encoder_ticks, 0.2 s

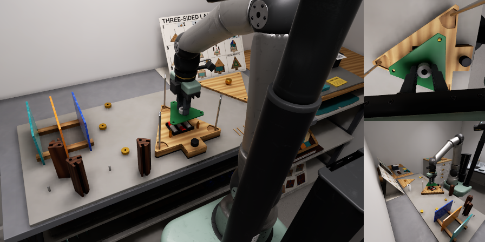R joints -7 4 -10 123 1 53 84, 415 -16 117, 0 0 -100, -100 -5 0, 26. Torso joints 462. Base. Camera -210 366 660, 66 -40 -63, -48 -88 6
1963,2096,1932,3449,2058,2645,3005,26,462,0,0,2048

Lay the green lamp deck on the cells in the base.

1954,2107,1937,3472,2060,2612,3046,18,462,0,0,2048
